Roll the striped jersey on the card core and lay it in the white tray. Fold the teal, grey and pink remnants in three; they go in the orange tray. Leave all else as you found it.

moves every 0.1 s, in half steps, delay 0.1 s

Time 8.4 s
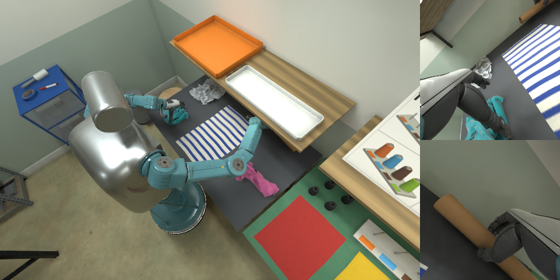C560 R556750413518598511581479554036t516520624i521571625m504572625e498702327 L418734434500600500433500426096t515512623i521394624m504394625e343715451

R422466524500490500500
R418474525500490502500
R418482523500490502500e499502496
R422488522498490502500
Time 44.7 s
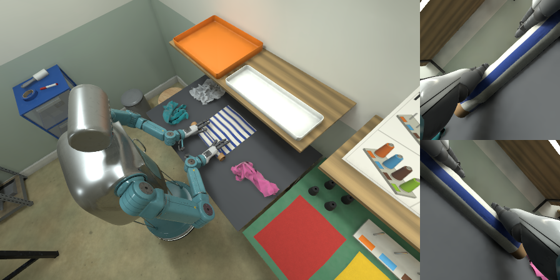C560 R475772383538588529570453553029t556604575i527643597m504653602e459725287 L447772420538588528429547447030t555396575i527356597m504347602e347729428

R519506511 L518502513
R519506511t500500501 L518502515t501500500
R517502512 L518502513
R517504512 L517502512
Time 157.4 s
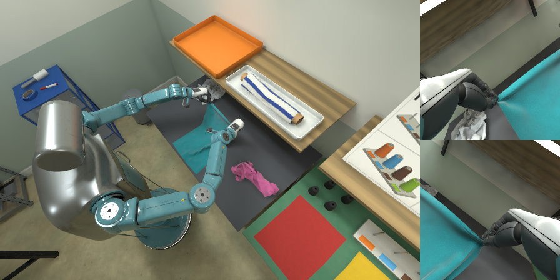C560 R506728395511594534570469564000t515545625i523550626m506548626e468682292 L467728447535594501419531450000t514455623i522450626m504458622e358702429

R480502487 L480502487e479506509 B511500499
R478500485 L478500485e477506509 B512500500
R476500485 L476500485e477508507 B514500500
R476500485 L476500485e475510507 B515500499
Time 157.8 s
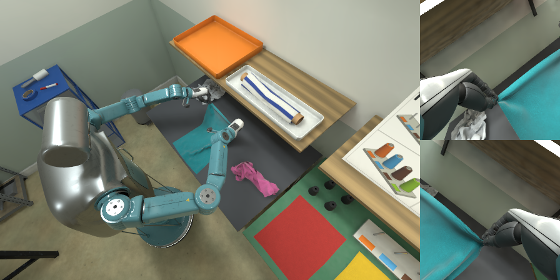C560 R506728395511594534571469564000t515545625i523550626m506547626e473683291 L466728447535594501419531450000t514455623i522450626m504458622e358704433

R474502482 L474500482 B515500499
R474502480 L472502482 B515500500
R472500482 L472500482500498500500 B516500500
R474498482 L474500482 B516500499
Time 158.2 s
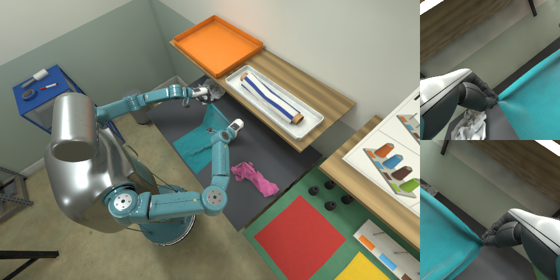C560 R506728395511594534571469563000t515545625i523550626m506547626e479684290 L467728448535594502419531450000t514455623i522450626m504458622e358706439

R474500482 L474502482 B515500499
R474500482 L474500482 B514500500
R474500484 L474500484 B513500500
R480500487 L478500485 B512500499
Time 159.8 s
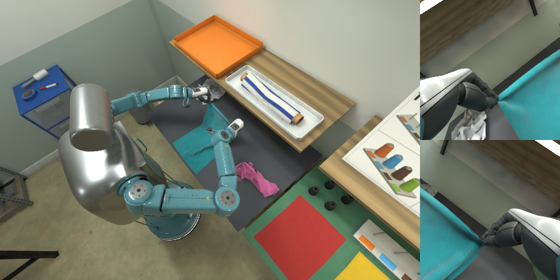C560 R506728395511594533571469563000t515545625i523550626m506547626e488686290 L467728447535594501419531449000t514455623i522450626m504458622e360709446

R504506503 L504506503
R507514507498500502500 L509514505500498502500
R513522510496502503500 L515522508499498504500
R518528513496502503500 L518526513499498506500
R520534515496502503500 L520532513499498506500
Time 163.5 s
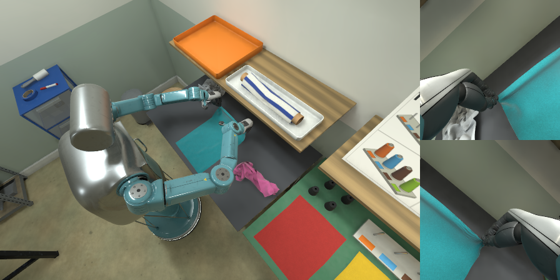C560 R517747404509598515579484559000t515545625i523550626m506547626e485688309 L478747456516599503421515441000t514454623i522450626m504458622e377708440

R467478475503500496500 L467478477503500496500
R465480475503500496500 L465480475503500496500
R463482475503500496500 L463484473504500497500
R461486473503500496500 L463484473504500497500
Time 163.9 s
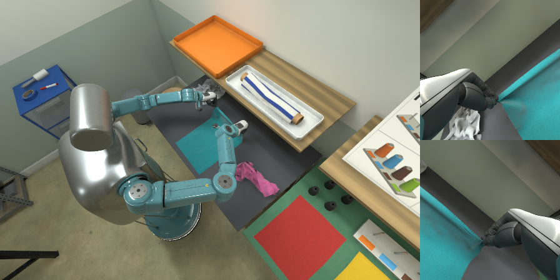C560 R511742399512598518578480559000t515545625i523550626m506547626e487688302 L471742451520598506422520441000t514454623i522450626m504458622e369711442

R463490473503500496500 L463488473503500496500
R463492473503500496500e501500474 L463492473503500496500
R463496475503500494500e501500476 L463496473503500496500
R463500475503500494500 L465500475503500496500
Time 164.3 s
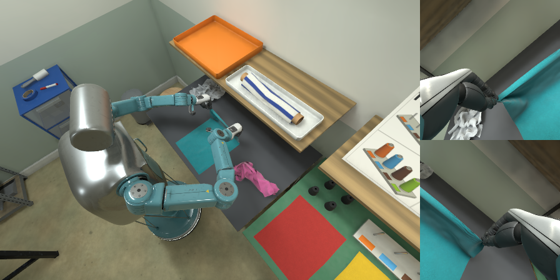C560 R503740393515597520578476558000t515545625i523550626m506547626e487689296 L464740445523597509422524442000t514454623i522450626m504458622e362713442

R463506473503500496500 L463506475503500496500e465510503
R463510473503500496500 L463508473503500494500e466510501
R463512473503500496500 L463512473505500495500e466512497
R463514475503500496500 L463514473
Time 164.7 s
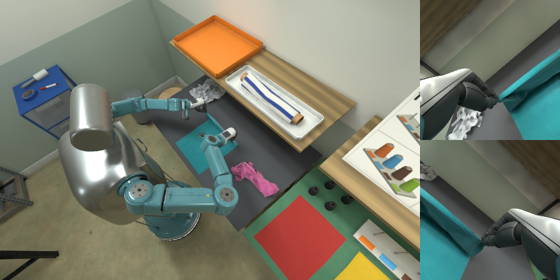C560 R495741387518596522577472558000t515545625i523550626m506547626e486692291 L456741439527596511423528442000t514454623i522450626m504458622e355716442

R463514475503500496500 L463516475503500496500
R463518473503500494500 L465516473503500494500
R465518475503500494500 L465518475505500495500
R467520477504500497500 L467520475
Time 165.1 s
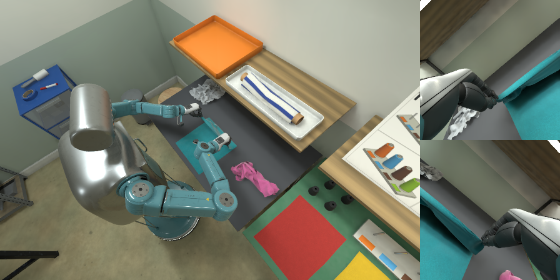C560 R488744381522594525576468557000t515545625i523550626m506547625e484696287 L449744433530594513424532443000t514454623i522450626m504458622e347719440

R471520478504500497500e491516489 L471522478503500496500
R471524478503500496500e491514491 L472522480503500494500
R472526480503500494500 L472526480504500497500
R472530482503500494500 L472528480504500497500
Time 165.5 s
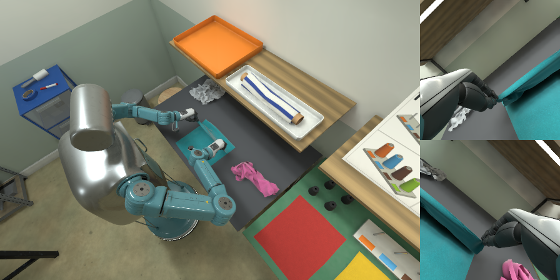C560 R481749377524593527575464556000t515545625i523550626m506547625e482699284 L442749429533593516426536444000t514454623i522450626m504458622e341722437

R474532482503500496500 L474534480503500496500
R476536483503500496500 L476536483503500494500
R478538483503500496500 L478538485e475508489
R482536485503500496500 L480536487503500496500e479506491
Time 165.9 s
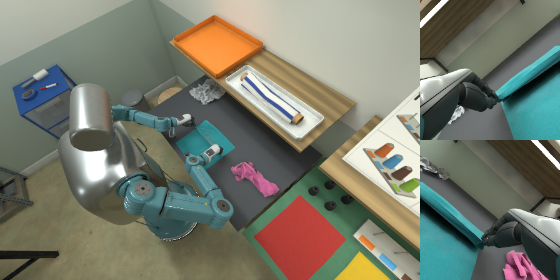C560 R476756373528592529573460555000t515545625i523550626m506547625e479705282 L437756425536592518427540445000t514454623i522450626m504458622e335724434

R485532490503500496500 L485530490503500496500
R489524492503500496500 L489524490
R493516495 L493516495
L496508497
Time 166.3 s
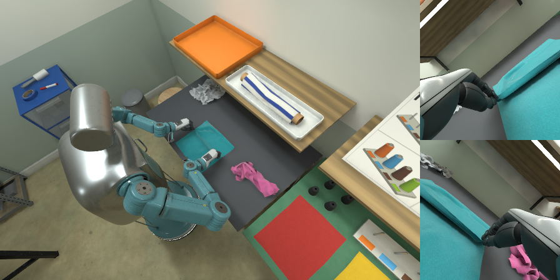C560 R473762371530590531572458554000t515545625i523550626m506547625e477708282 L434761423538591519427542445000t514454623i522450626m504458622e332725432

hold
hold
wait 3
Rt502521491i497485493m499494496 Lt503484493i497514494m501500500
Rt501503497i498498498m499504499 Lt502499498i499501498m500489502
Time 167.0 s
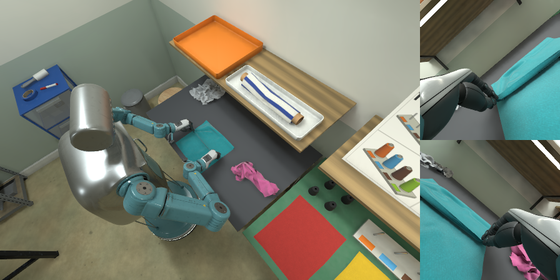C560 R473762371530590531572458554000t515545625i522551626m506547625e477708282 L434762422537591519427542445000t514454623i522450626m504458622e332725432

Rt500488500i500510500m499512501 Lt501513501i500489501m500482503
Rt501484500i501509499m499513501 Lt501516501i500490499m499485502
Rt500483500i501512499m499514500 Lt500520503i499487499m500488503
Rt500492500i500507500m499509500 Lt500510501i499493499m500492501
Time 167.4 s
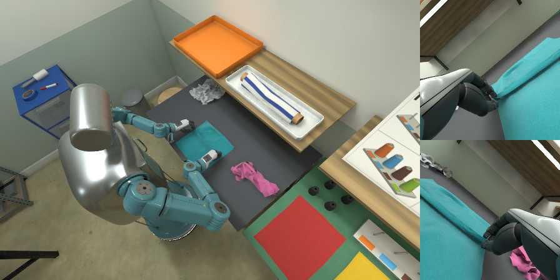C560 R473762371530590531572458554013t515532624i521561625m504560625e477708282 L434762422537591519427542445012t515468624i522439625m504442624e332725432

Rt500498500i500503500m500504500 Lt500502501i500497500
Rt500501500
Ri500499500m500499500 Lt500498500
Li500501500
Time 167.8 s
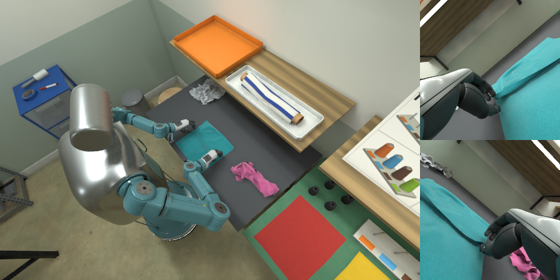C560 R473762371530590531572458554019t515530624i521564625m504564625e477708282 L434762422537591519427542445019t515470625i521436625m504437625e332725432

hold
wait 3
R495496493 L494496497502500498500
R489492488e502494498 L487492494502500500500
R488488486496498499500 L483490492502502502500
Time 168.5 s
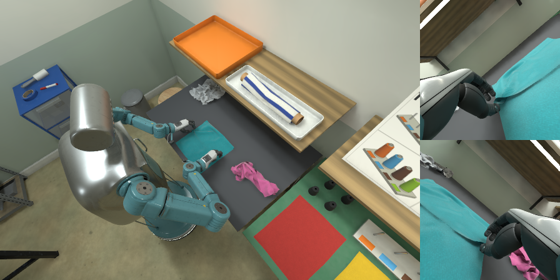C560 R472761370530590531572458555018t515530624i521563625m504563625e477708281 L433761422538590520427542446018t515470624i521437625m504437625e331725432

R492484487492494501500 L487486492501506506500
R495482489489486505500 L491484495500514512500
R499480492487480508500 L496482497498520516500
R501482492485476510500 L498480498496524516500
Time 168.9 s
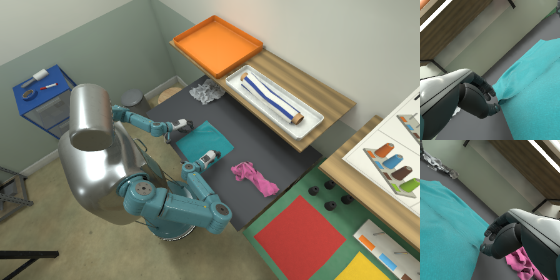C560 R471758367525593526568464564018t515530624i521563625m504563625e480703278 L431758420532593517420536453018t515470624i521437625m504437625e330721436

R501482492485474510500 L498480498496526518500
R501482494485474510500 L499482496496526518500
R501482496485476508500 L501482496496524518500
R503482496487476508500 L503482496496524518500
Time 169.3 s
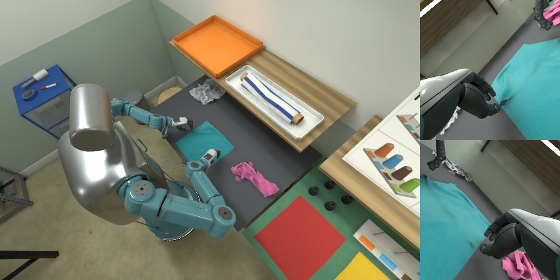C560 R471754366514597519557476579018t515530624i521563625m504563625e483694274 L430754419523597509409524467018t515470624i521437625m504437625e332714444

R503484496487476510500 L504484497496524516500
R502486498487478510500e514456498 L505486495496522516500
R502488500487480508500e514460504 L505488495496520514500
R502492502491484505500e509472505 L504492497496516512500
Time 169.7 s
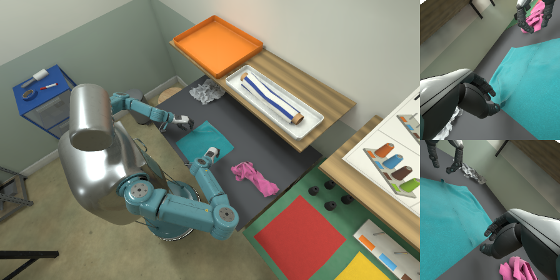C560 R471751365506599511544488589018t515530624i521563625m504563625e486685273 L431751418513599503402513483018t515470624i521437625m504437625e336709449

R502494500494488503500 L504494497499512508500
L502496498499506504500
hold
R500500502500500502500
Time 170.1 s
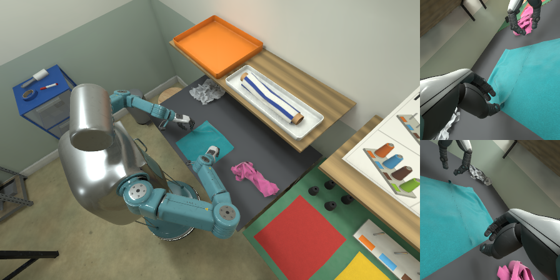C560 R471750365504600508539491592018t515530624i521563625m504563625e487682274 L431750418509600502401509488018t515470624i521437625m504437625e338707450

hold
R500500500
B496500500
B484499500
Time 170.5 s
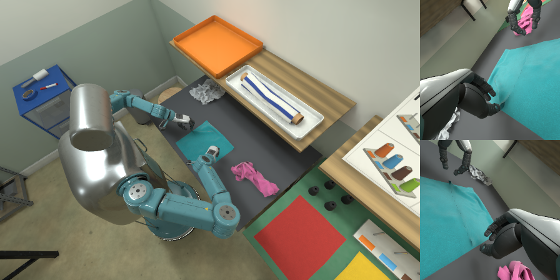C560 R471751365503600508539491592018t515530624i521563625m504563625e486682273 L431751418509600501401509488018t515470624i521437625m504437625e338707450

B468498501
B455498501
B450498501
B454498501
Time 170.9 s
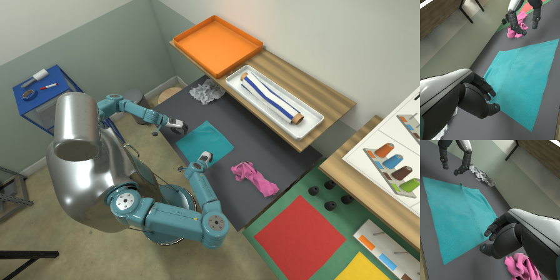C560 R457750353503600508539491592018t515530624i521563625m504563625e473682262 L417750406509600502401510488018t515470624i521437625m504437625e324707438

B465498501
B481499500
hold
hold
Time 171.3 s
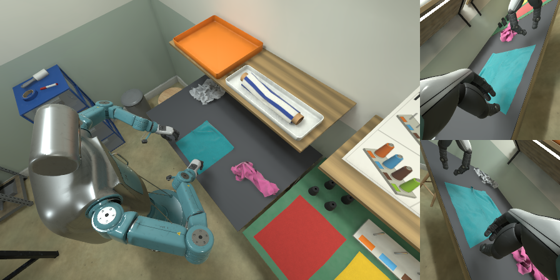C560 R449750347503600508539491592018t515530624i521563625m504563625e465682256 L409750400510600502401510487018t515470624i521437625m504437625e316707432

hold
hold
hold
hold
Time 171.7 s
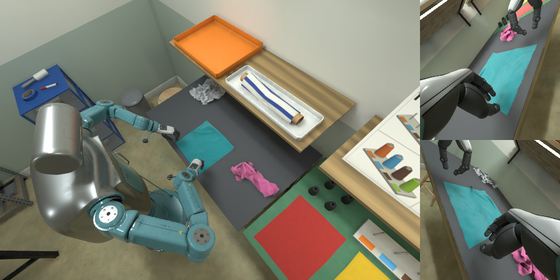C560 R449750347503600508539491592018t515530624i521563625m504563625e466682256 L409750400509600502401510487018t515470624i521437625m504437625e316707432

hold
R499504504498498500500 L502504500500502502500
R497508510498494502500 L506508503500506502500
R496514516496492501500 L507514505499508504500
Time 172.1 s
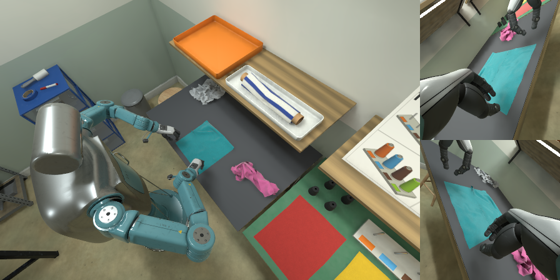C560 R449751348503600507537492593018t515530624i521563625m504563625e466682258 L410751400508600501401509489018t515470624i521437625m504437625e317707432

R498518516496490501500 L509520505499510506500
R498524518494488501500 L509524505499514508500
R498528516494486501500 L510526503499516508500
R496528514494484503500 L508528503499514508500
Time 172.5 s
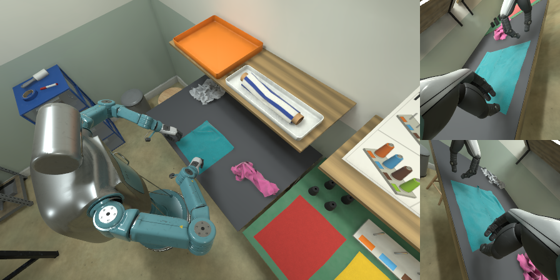C560 R448756352501600503529497596018t515530624i521563625m504563625e467683263 L411756401503600500400503499018t515470624i521437625m504437625e320707433

R499528508494486503500 L506528503499514506500
R499528504496492501500 L502528502499510504500
R498526500 L500526500
R498520500 L500520498
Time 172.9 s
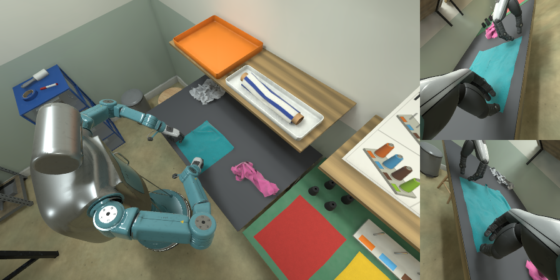C560 R448762352500600500523500597018t515530624i521563625m504563625e467685266 L412762402500600499400500506018t515470624i521437625m504437625e321707432

R500514500 L500514500
L500508500
hold
hold
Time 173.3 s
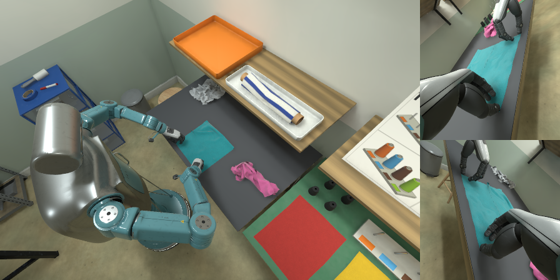C560 R448764353500600500523500597018t515530624i521563625m504563625e466686266 L412764402500600500400500505018t515470624i521437625m504437625e321708432

hold
R500502500 L500502502
R500504500 L500504502
R500506500 L500506500
R500506500 L500506500
R500504500 L500506500
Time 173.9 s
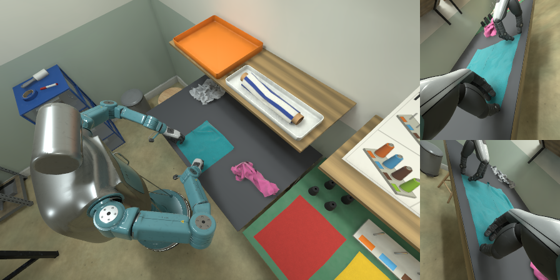C560 R448765352500600500523500597018t515530624i521563625m504563625e466687266 L412765402500600499400500505018t515470624i521437625m504437625e321708431

R500506500 L500506500
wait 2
Lt500499500
R502506502t501510498i500494499m500497499 L500506500t501490497i499505498m500503499
Rt502519494i499488496m500494498 L502506500t502480494i499511497m500506498
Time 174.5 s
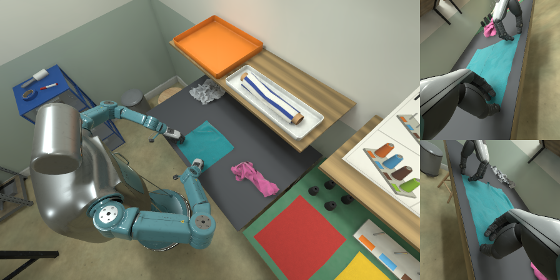C560 R448765353500600500523500597018t515530624i521563625m504563625e466687267 L412765402500600500400500505018t515470624i521437625m504437625e321709431

R502504502t503525491i499485495m501492497 Lt503475491i499515495m501508497
R500502502t502519492i499488495m501493497 L502504500t502483493
R500502502t501512495m500495498 Lt502486494i500510497m500505499
Rt501505498i500494498m500499500 L502504498i500511496
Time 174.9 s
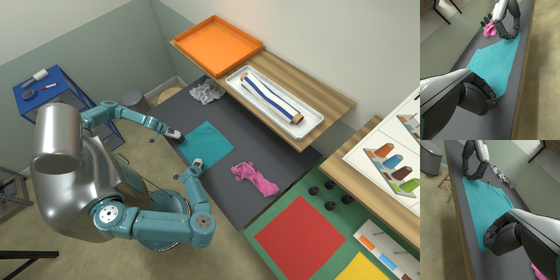C560 R448765353500600500523500597000t516546619i521554623m505555622e466687267 L413765402500600500400500505000t516457621i521443623m505444622e322709431

R501502504t500491505i501503503m499502504 L504504499t502485494m500503500
Rt500493505m500501504 Lt501484493i499512495m500503499
Rt500496503i500502502m500499502 Lm500503499
R500504502t500501501i500499501m500497501 L502506500t502484493m500503499
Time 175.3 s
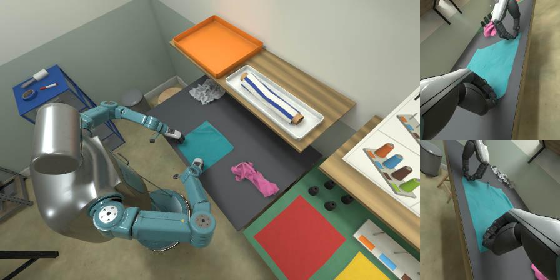C560 R448765354500600500523500597000t515541623i521555624m504554625e466687267 L413765402500600500400500505000t516456621i521444623m504447623e322709431

Rt500502501i500497501m500496501 Li499512496
Lt502483493
Rt500504500i500496500m500495500 Li499512496m500503499
Rt500506500i500494499 Lt502482492i499512495
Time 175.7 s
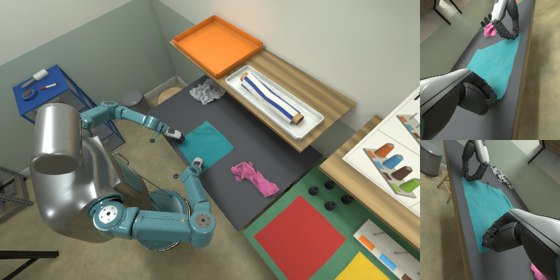C560 R448765354500600500523500597000t515541625i521553626m504550626e466687268 L413765402500600499400500505000t516457622i521445624m504447623e322709431

Rt501506498i500495498m500498499 Li498513495m500504499
Rt502517493i499488495m500495497 Lt502481492
Rt503529488i497481492m501490495 L500506500
Rt504531487i497482491m501489495 Li500513494m501504498
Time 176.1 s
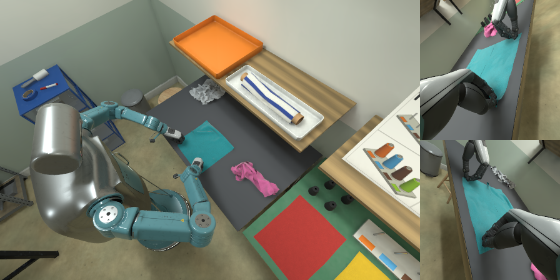C560 R448765354500600500523500597000t514542625i522548625m504548625e466687268 L413765401501600499400501506000t514457622i520446624m504448623e322709431

Lt504480491i500514494
hold
Rt504530487
hold
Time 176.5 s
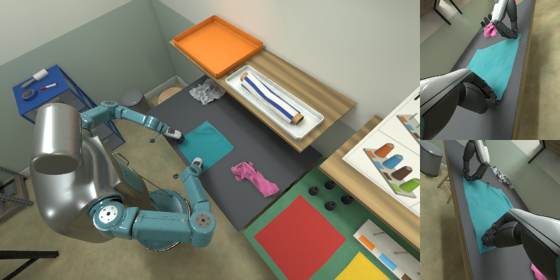C560 R448765354500600500523500597000t514545625i522549625m505547625e466687268 L413765402500600499400501505000t515456622i520446624m505448623e322709431

hold
R502502498 L500502500
R502498498i496481491 L500496502
R502492500 L502490502
R502486500 L502484500
R502482500 L502482498
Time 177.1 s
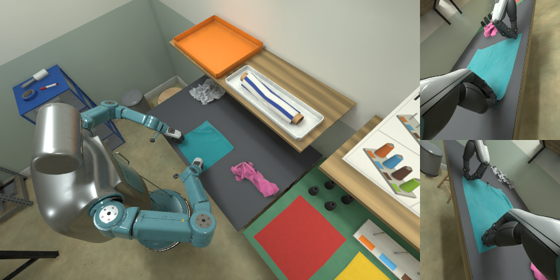C560 R448764354500600500523500597000t514545625i523549625m505547626e467686267 L413764402500600500400500505000t515456622i520446624m505448623e322708432

R500484500 L502484500
R500488502 L500488500
R500492500t501498499i499501500m500503499 L500492500
R500496500
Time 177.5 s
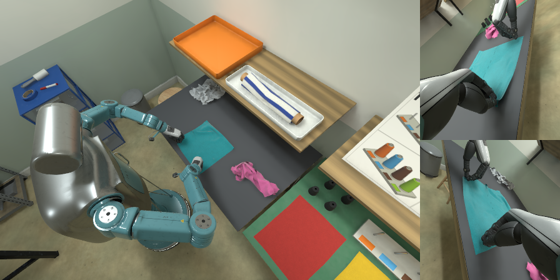C560 R448761354500600500523500597000t514545625i523549625m505547626e467684267 L414761402500600500400500505000t515456622i520446624m505448623e323707432

hold
Rt501506497i499495498m500499499 L500500500
Rt501506499i499496499m500499500
Rt501504499i499497499
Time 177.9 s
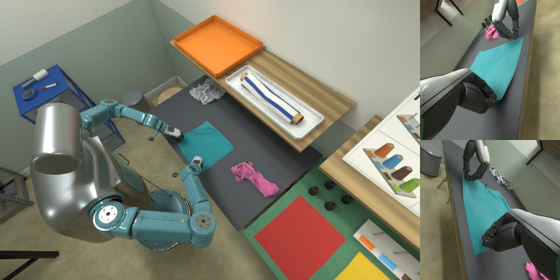C560 R448760354500600500523500597000t514543624i522551626m504549625e467684267 L414761402500600500400500505000t515456622i520446624m505448623e323707432

Rm499500500
Rt500501499i500499499m499501500
Rm500501500
hold
hold
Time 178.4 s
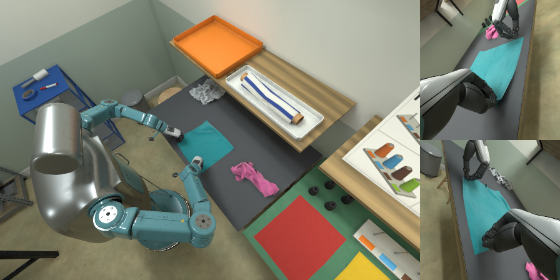C560 R448760354500600500523500597000t513541625i521549625m504550625e467684267 L414761402500600500400500505000t515456622i520446624m505448623e323707432

Rm500499500
Rt501502499i501503501m500501500
Rt501494500i501511502m500508501
R500502502t501486500i501518501m500514501
R500502502502498498500t501483500i501518501m500517500
R500502502i500516500
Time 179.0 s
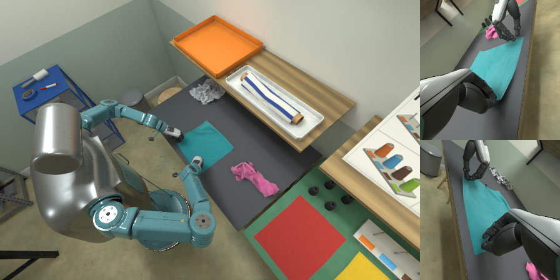C560 R448761354500600501522499597018t514530624i522563627m504563626e467685267 L414761402500600500400500505000t515456622i520446624m505448623e323707432

R500504500502500500500i499508499
R500504500502500500500t500498500i499502499
R500504500m500501500
R500504500502500498500
